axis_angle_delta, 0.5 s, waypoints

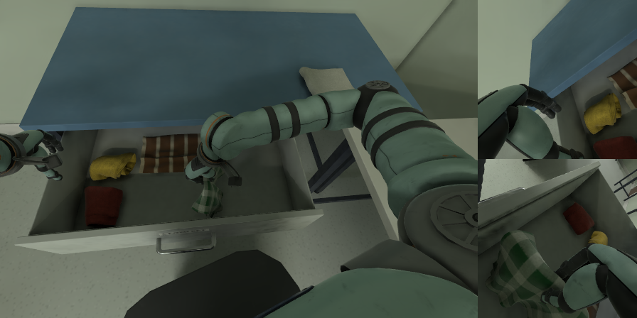R 398 -87 763, 0 -29 -96, 28 92 -28, 1, tips 13 28 105, 18 42 105, 7 42 105. L 500 198 873, 0 0 -100, -100 1 0, 58, tips 12 -4 104, 18 -75 106, 4 -75 105. Base. Head -24 50. Camera 158 -31 1296, 43 -26 -86, -40 -91 8

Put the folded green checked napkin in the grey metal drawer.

right position: 0.4 1.2 -4.2; rotation: -0.96 0.29 -0.02 3.7; gripper: 0.0; thumb: 0.4 3.1 -1.5; index: -0.3 -1.9 -1.0; middle: -0.2 -0.8 -0.6
left position: 0.0 0.0 0.0; gripper: 5.8; thumb: 0.0 0.0 0.0; index: 0.0 0.0 0.0; middle: 0.0 0.0 0.1
base: 0.0 0.0 0.0
